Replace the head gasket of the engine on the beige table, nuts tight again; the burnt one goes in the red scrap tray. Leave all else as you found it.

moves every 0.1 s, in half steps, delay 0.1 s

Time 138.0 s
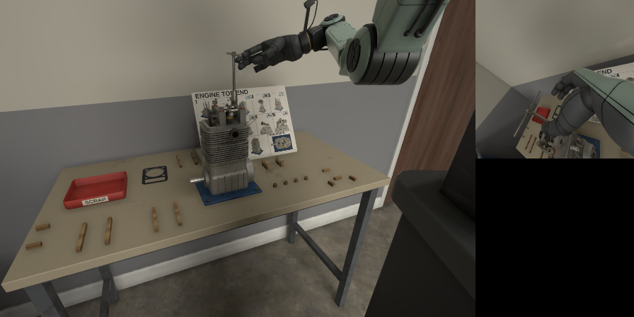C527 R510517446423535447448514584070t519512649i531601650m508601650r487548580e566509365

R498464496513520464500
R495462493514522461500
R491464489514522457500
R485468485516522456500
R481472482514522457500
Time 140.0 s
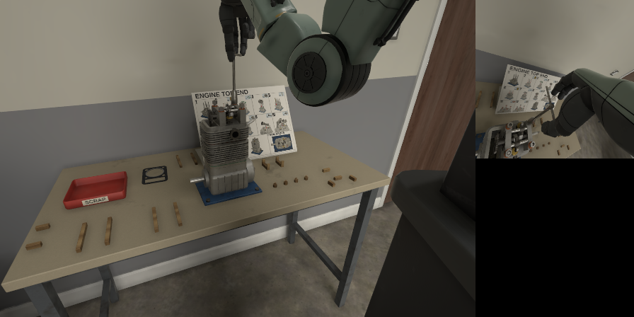C527 R500509434503599510524490597070t519512649i531601650m508601650r487548580e537513349

R503500503500436500500
R503500503501436502500
R502500504501434502500
R501500506501436502500
R513494514512458508500i502500499
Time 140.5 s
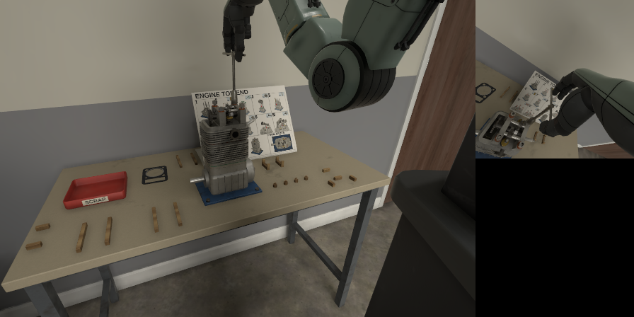C527 R500510435497599510467490594071t524511649i529602650m508601650r487548580e546515348

R525490526523482514500t496505500i501499500m500498500r500500499
R521488543527492517500t496511499i500497500m500496500r500500497
R508490558527494517500t498514499i500495500m500494499r500500496
R477494562t498497500i501500500m500502500r500500501
R449500557506500504500t499492500i500502500
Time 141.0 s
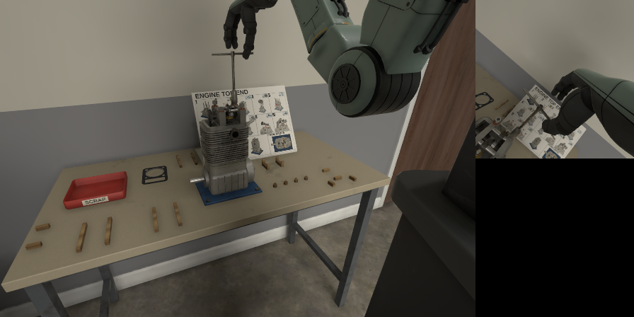C527 R503507445484595527450468581060t520518648i530598650m508597649r487548577e553517345

R426500530503500501500t499490500i500503500
R421500493t499494499
R437498456t500497500
R462498429
R499498422t501500500
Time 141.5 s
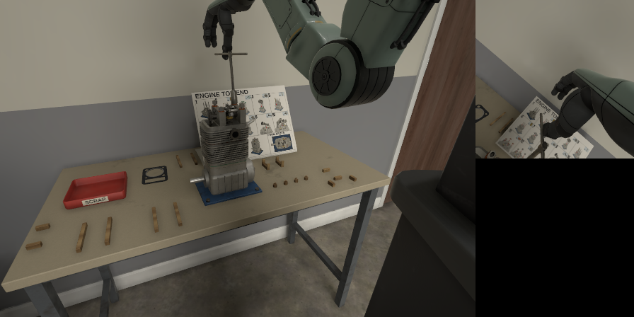C527 R485507448483594529450466580073t518508648i531601650m508601650r487548579e546515349

R533500431t501501500
R562502458t501501500
R578502488t501501500
R572500525t500501500
R557500556t500502500
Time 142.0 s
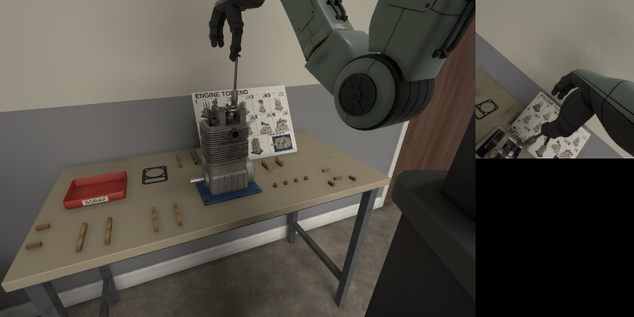C527 R495507434482594530451465580072t520510648i531601650m508601650r487548579e553519336

R521500574
R488500577
R454500559
R429498533
R423496494t499502500
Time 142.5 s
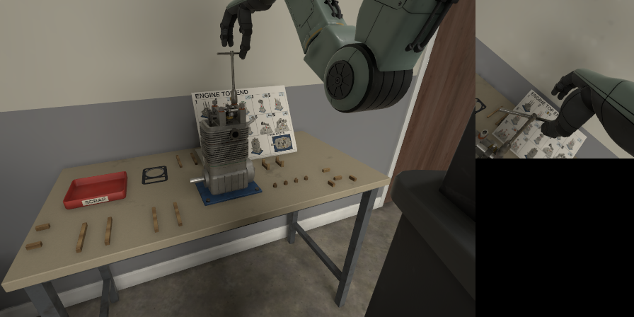C527 R500507450482594529451466580071t520511648i531601650m508601650r487548579e551515349

R432496460
R460498433t500502501
R492500421
R531500430
R559500450t501499500
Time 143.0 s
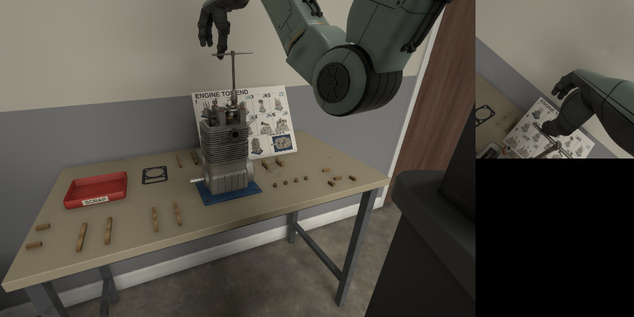C527 R484506440482594529451466580068t519513649i531601650m508601650r487548579e547516344

R575502487
R575502522
R556500552t500498499
R528500573
R490500576
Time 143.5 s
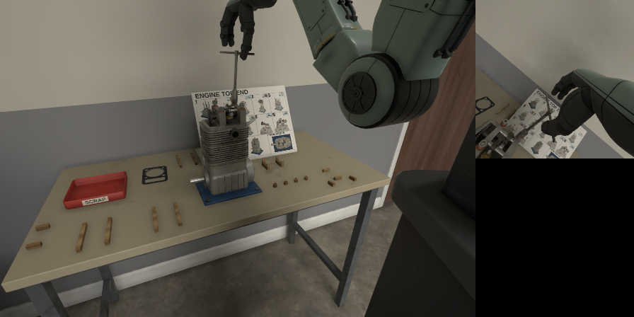C527 R501506439482594529451465580070t520512649i531601650m508601650r487548579e554518339

R456500565
R432498534
R423498499
R433498462
R452498436t500501500
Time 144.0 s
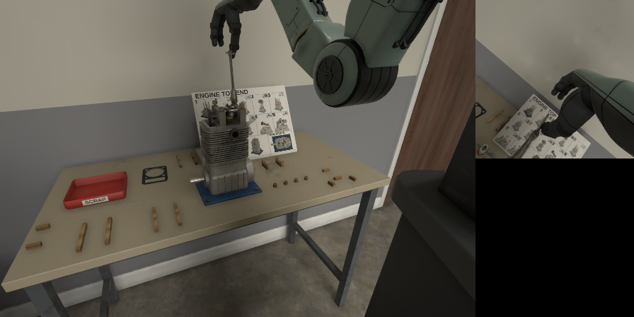C527 R492506452482594528450467580071t520510648i531601650m508601650r487548579e547514351

R491498423
R526500425t500501501
R556500449
R576500480
R573502518
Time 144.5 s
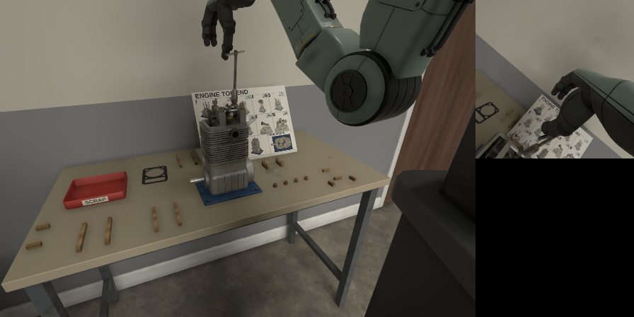C527 R490506434482594530451465580069t519512649i531601650m508601650r487548579e551518338

R561502550
R529500572
R495500579
R460500563t500499499
R434498540
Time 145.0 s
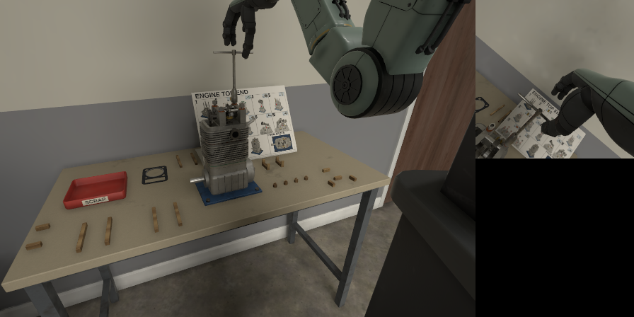C527 R501506448482594529451466580070t520512649i531601650m508601650r487548579e553516346

R425498502
R428498466t500501500
R453498438
R481498426
R503498437
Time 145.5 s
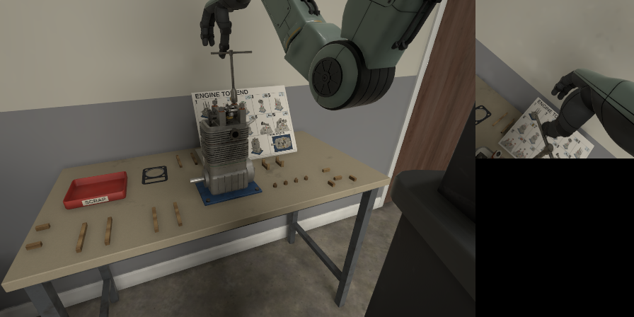C527 R484506445483594529451466580070t519512648i531601650m508601650r487548579e546515348

R517500460
R514502481
hold
hold
hold
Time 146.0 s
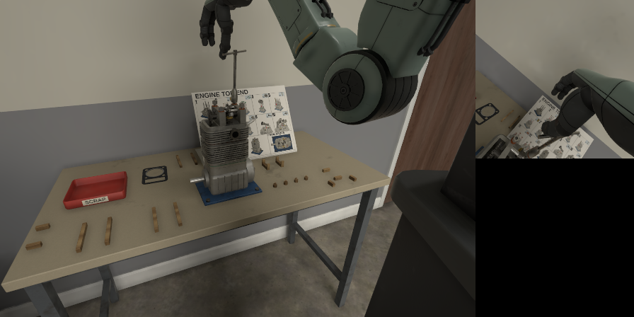C527 R486506435482594529451466580070t519512649i531601650m508601650r487548579e549517340

R502480499t500502500i500498500m500498500
R509466500498500505500t500506500i500494500m500495500
R534474498492504521500t500509500i500491500m500492500
R560492493486510539500t500511500i500490500m500490500
R577504491482512549500t500511500i500489500m500489500
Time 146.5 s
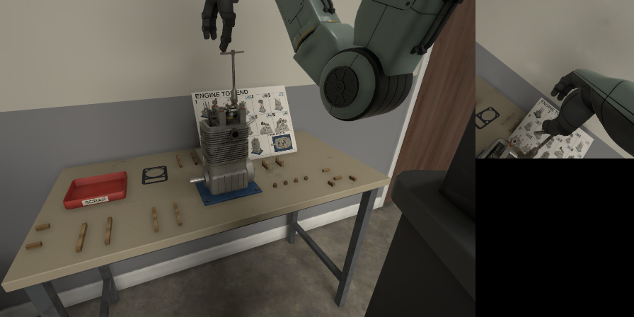C527 R489501435476593527454465582060t519517649i531595650m508596650r487548579e550517342

R582512488481510552500t500510500i500489500m500489500
R580518489482512554500t500509500i500489500m500489500
R574520490480512555500t500509500i500495500m500490500
R560530491479512557500t500503500i500495500m500495500
R536544497479514562500t500503500i500496500m500497500
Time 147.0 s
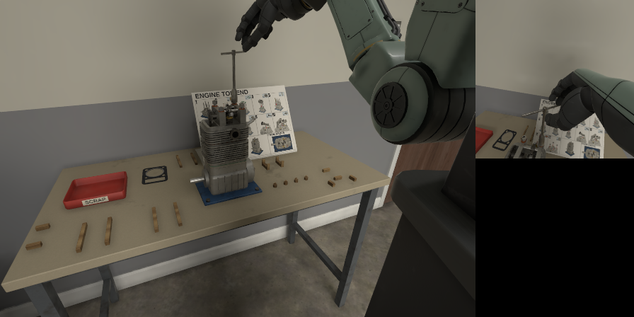C527 R509503432435574516482464592028t520532649i531579650m508579650r487548579e562521325

R517554499476516565500t500501500i500499500
R508560499475516568500t500506498i500498499m500497499r500501499
R502560499478516564500t500502500i500499500m500499500r500500501
R497556499480514559500t500503500i500498500m500499500r499500500
R491548500482512549500t501507499i499496499m500497499r500500497
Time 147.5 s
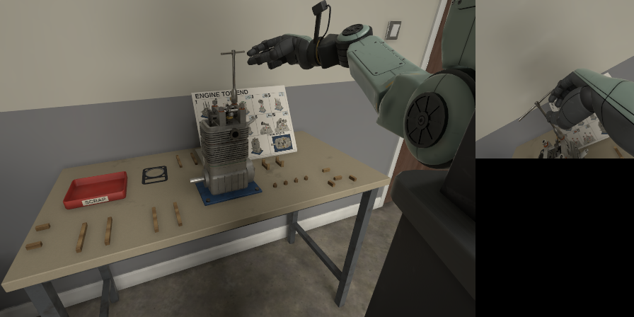C527 R513515431405526516513484598019t520538648i531576649m508575649r487549579e562520308

R479536503487508534500t500499500i500501500m500501500r500501500
R466522506493504518500i500501501r500500501
R456512508497502508500
R456506508
R466504508
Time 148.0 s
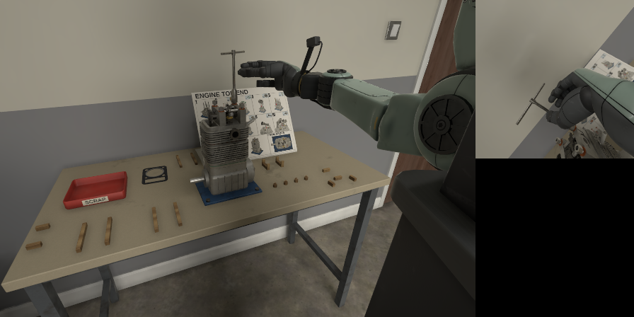C527 R506522433402500521521500598020t520537648i531576650m508576649r486548580e564520306

R478502505
R490500502
hold
hold
R499500498i500497499
R497502499t500504500i500494499m500496500
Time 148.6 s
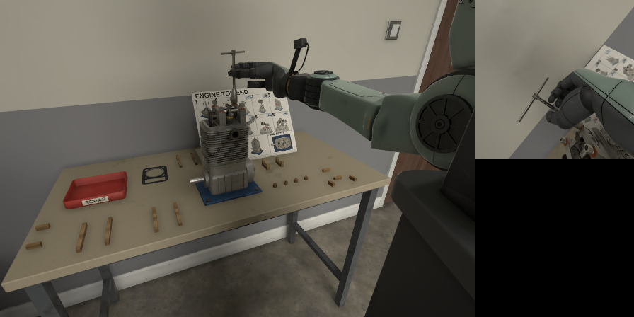C527 R500523434402500521521500598020t519536648i531575650m508576649r486548580e564520308

hold
Ri500496500m500496500
Rt500503500i500496500m500496500
Rt500503500i500496500m500496500
Rt500503500i500496500m500496500
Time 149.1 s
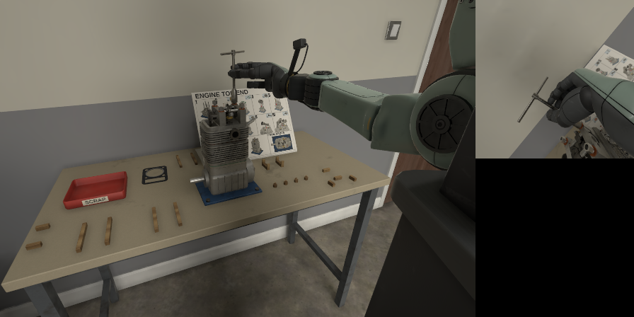C527 R500523434402500521521500598010t520541648i531569650m508571650r486548580e564520308

Rt500503500i500496500m500495500
Rt500499500i500501500
Ri500501500m500498500
Rt500505499i499498499r500500499
Rt501509498i499495499m500499499r500500496
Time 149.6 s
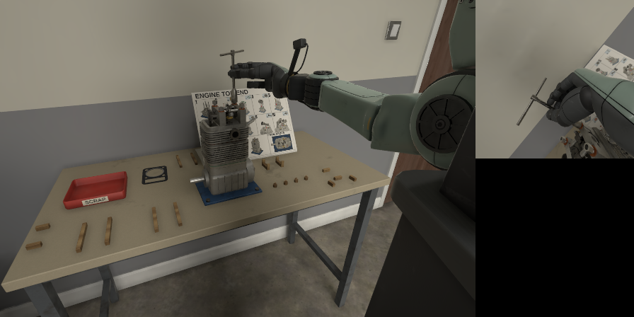C527 R500523434402500521521500598007t520541649i531567650m508566650r486548580e564520308

hold
Rm500497498r500500496
Rt500506498r500500497
Rr500500497
Rr500501497
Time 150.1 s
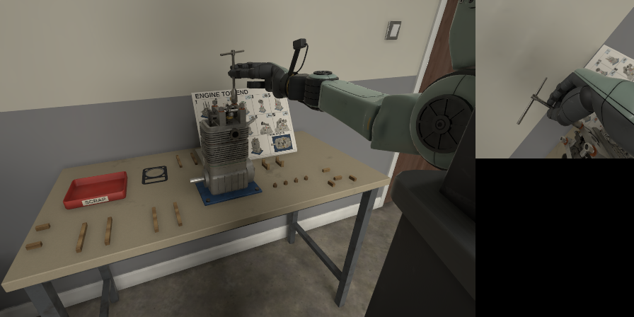C527 R500523434402500521521500598004t520543648i531565650m508566650r486548574e564520308

hold
Rr500501497
hold
hold
Rt500503499i500498499m500499499
Rt500500501i500499500m500499500r500500501
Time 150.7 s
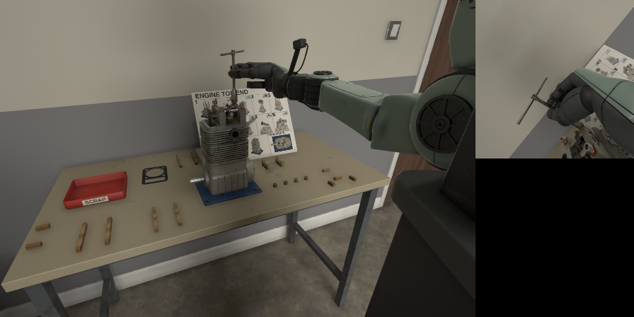C527 R500523434402500521521500598004t520543648i531565650m508566650r486550570e564520308

Rt500499500i500501500m500501500
Rm500501500
Rt500499499i500502500m500502500
Ri500502500
Rt500496500i500504500m500504500
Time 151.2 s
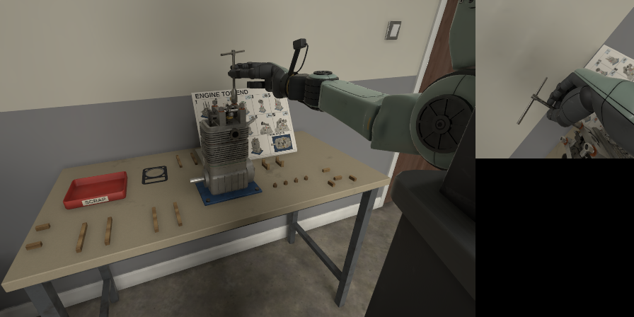C527 R500523434402500521521500598008t519541648i531567650m508568650r486550571e564520308

Rt500497500i500505500m500504500r500499503
Rt500499500i500505500m500504500r500499505
Rt500501500
Rr500500504
Rr500500503
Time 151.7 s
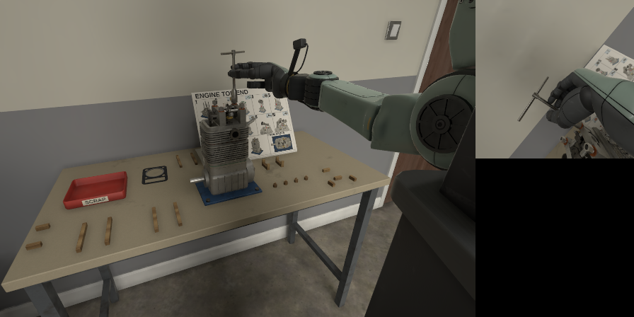C527 R500523434402500521521500598015t519539648i531573650m508573650r486549575e564520308

Rr500500503
Rr500500502
Rr500500502
R503500501t500503500i500496500m500497500
Rt500504500i500494500m500495500
Rt500504500i500494500m500495500
